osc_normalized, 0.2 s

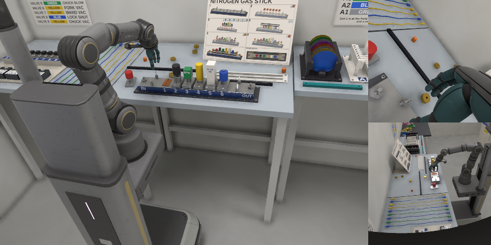R 413 -6 966, 0 -1 -100, 99 15 0, 49, tips 13 8 105, 18 70 106, 3 70 105. Base. Camera -613 -476 1509, 74 27 -62, 27 -96 -9

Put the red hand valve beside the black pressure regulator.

[0.036, 0.320, -0.069, 0.001, -0.002, 0.015, -0.22, 0.000, 0.000, 0.000, 0.000, 0.000, 0.000, 0.000, 0.000, 0.000, 0.000, 0.000, 0.000]
